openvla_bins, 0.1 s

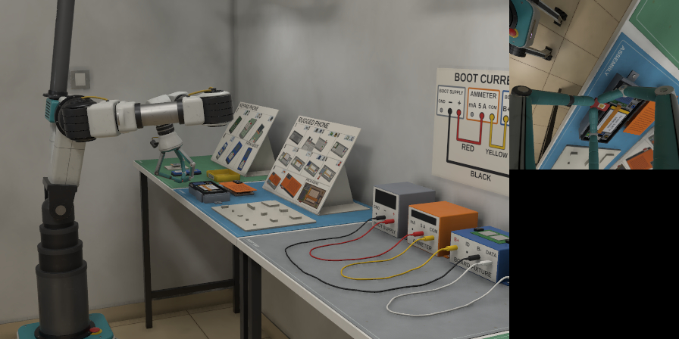R -246 63 2239, 27 93 25, 88 -34 32, 10, tips 0 -6 167, 12 6 167, -13 6 167. Base. Camera 518, 0 -98 -19

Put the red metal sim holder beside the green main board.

127 133 131 128 128 128 0 128 128 128 128 128 128 128 128 128 128 128 128
